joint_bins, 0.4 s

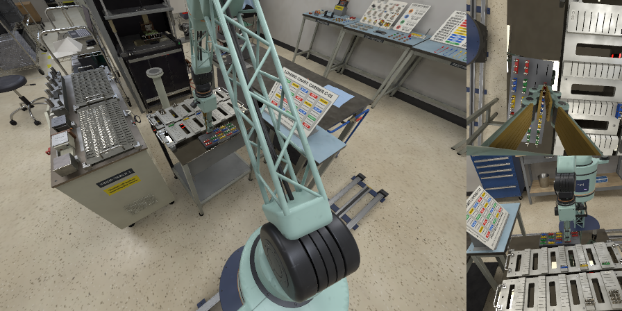R joints 12 50 100 0 30 78, 813 -173 58, 0 0 -100, 100 0 0, 6. Torso joints 147. Camera 44 167 795, 53 -36 -77, -56 -83 0

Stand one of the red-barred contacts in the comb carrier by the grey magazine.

132 125 105 129 155 121 0 128
